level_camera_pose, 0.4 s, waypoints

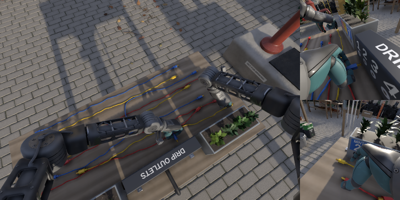R 402 745 322, 34 92 21, 52 0 -86, 47, tips 15 4 124, 15 89 124, 6 43 74, -10 40 67. L 126 765 126, 16 93 -33, -89 -1 -46, 3, tips 18 -33 107, 19 -58 108, 6 -45 62, -10 -43 55. Base. Camera 793, 0 92 40, 100 0 0
R601686330534592521552500414047t500500500i500500500m500500500r500500500 L531691282516593467411499454003t500500500i500500500m500500500r500500500 B500500500

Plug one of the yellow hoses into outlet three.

R600686330533592521552501414047r500500499 L532691281518594470415499447000t501491495i501508496m500500501
